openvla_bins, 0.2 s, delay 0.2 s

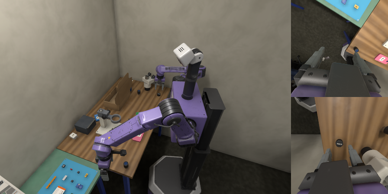R 133 -86 1670, -2 78 63, -99 -12 11, 56. L -194 373 891, -2 77 63, 6 -63 77, 94. Base. Camera 1084, 2 -77 -63

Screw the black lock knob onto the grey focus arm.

128 130 130 128 128 128 151 128 128 128 128 128 128 255 128 128 128
